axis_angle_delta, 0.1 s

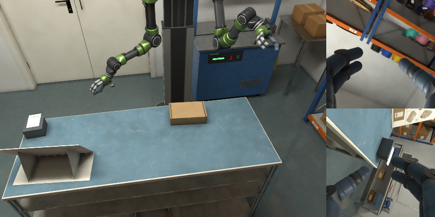R 377 -630 941, 60 -71 -36, 43 -9 90, 30, tips 0 -24 146, 12 23 147, -12 23 147. L 666 370 1380, 98 2 -19, -9 92 -39, 53, tips 0 35 145, 12 -34 146, -12 -35 147. Base. Camera 1755 -231 2055, -72 4 -69, 8 100 -3

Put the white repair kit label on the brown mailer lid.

right position: -1.9 -4.1 -0.3; rotation: 0.48 -0.30 -0.82 12.7; gripper: 3.0; thumb: 0.0 0.0 0.0; index: 0.0 0.0 0.0; middle: 0.0 0.0 0.0
left position: 1.6 2.4 3.4; rotation: -0.07 -0.82 0.58 5.3; index: 0.0 0.0 0.0; middle: 0.0 0.0 0.0
base: 0.0 0.0 0.0
